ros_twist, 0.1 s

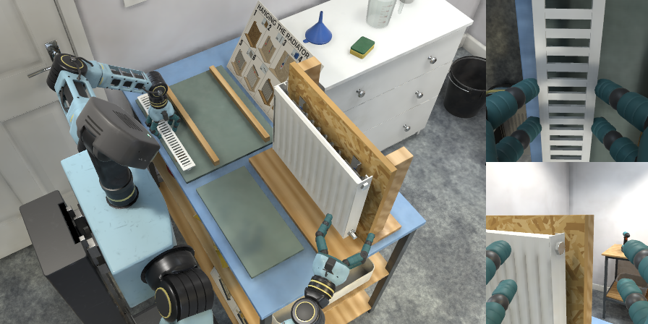R 487 -250 355, 85 49 20, 50 -86 0, 89, tips 19 -52 132, 19 53 131, -19 52 132, -19 -53 131. L 322 532 48, 0 1 -100, 100 0 0, 41, tips 19 29 131, 19 -29 131, -19 -29 131, -19 29 131. Base. Camera -5 -632 1415, 29 52 -80, 86 -51 -2

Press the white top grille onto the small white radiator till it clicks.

right_twist: {linear: {x: -0.003, y: 0.001, z: 0.001}, angular: {x: 0.00, y: 0.00, z: 0.00}}
right_gripper: {position: 0.089}
right_thumb: {thumb_x: 0.000, thumb_y: 0.000, thumb_z: 0.000}
right_index: {index_x: 0.000, index_y: 0.000, index_z: 0.000}
right_middle: {middle_x: 0.000, middle_y: 0.000, middle_z: 0.000}
right_ring: {ring_x: 0.000, ring_y: 0.000, ring_z: 0.000}
left_twist: {linear: {x: 0.067, y: -0.133, z: 0.176}, angular: {x: -0.02, y: -0.18, z: -0.08}}
left_gripper: {position: 0.026}
left_thumb: {thumb_x: 0.000, thumb_y: 0.000, thumb_z: 0.000}
left_index: {index_x: 0.000, index_y: 0.000, index_z: 0.000}
left_middle: {middle_x: 0.000, middle_y: 0.000, middle_z: 0.000}
left_ring: {ring_x: 0.000, ring_y: 0.000, ring_z: 0.000}
cmd_vel: {linear: {x: 0.000, y: 0.000}, angular: {z: 0.00}}
